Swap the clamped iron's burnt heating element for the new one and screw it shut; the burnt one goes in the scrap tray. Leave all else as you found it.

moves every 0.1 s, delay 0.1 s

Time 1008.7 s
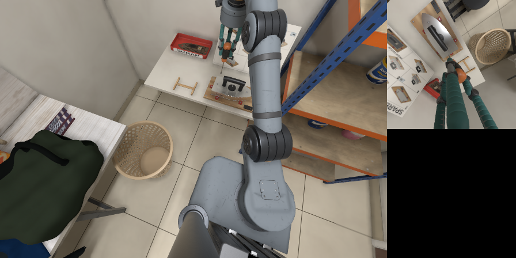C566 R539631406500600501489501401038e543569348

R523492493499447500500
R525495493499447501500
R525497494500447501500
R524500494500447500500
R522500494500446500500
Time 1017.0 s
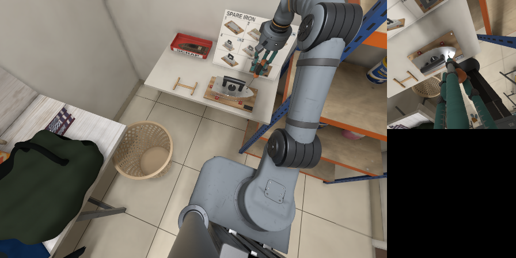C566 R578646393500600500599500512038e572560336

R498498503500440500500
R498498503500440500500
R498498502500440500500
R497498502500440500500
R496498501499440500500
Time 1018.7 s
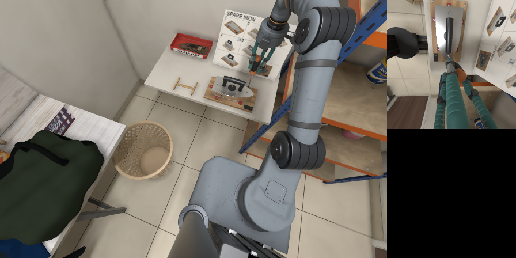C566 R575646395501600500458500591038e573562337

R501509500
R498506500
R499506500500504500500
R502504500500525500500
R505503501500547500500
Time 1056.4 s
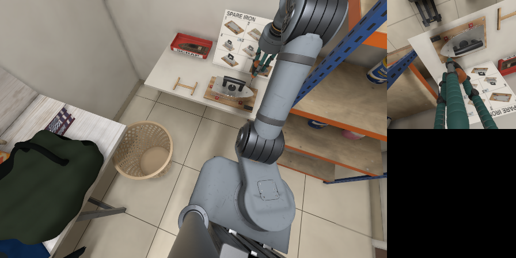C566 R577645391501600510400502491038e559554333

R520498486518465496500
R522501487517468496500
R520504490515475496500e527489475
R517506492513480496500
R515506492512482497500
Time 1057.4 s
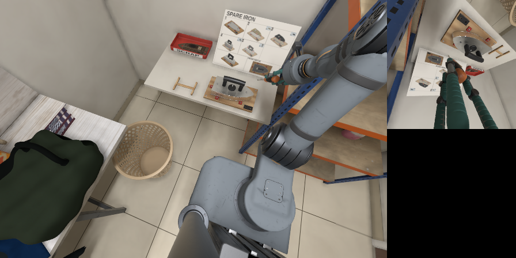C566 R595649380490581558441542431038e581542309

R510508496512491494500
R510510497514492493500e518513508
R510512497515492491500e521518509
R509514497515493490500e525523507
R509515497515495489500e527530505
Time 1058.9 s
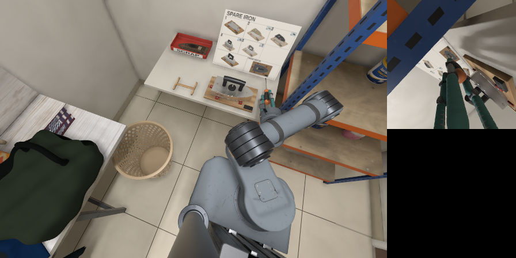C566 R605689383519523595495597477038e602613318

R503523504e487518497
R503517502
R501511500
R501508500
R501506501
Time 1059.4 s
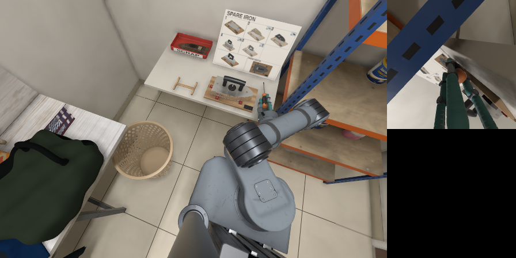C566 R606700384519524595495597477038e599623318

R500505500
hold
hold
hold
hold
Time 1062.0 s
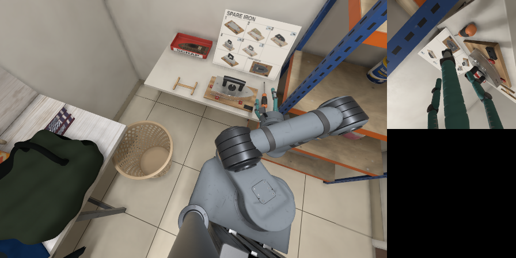C566 R595671367520524595496597476090e598597302

hold
hold
hold
hold
hold
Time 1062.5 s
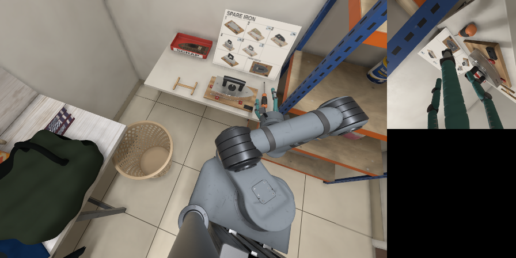C566 R595671367520524595496597476090e598598302

hold
hold
hold
hold
hold
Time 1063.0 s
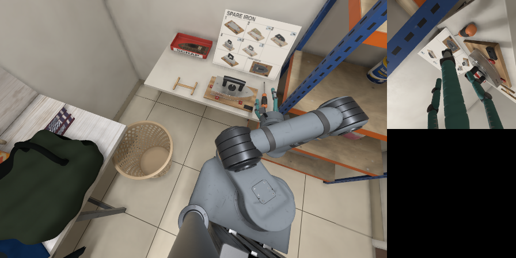C566 R595671367520524595496597476090e598598302

done
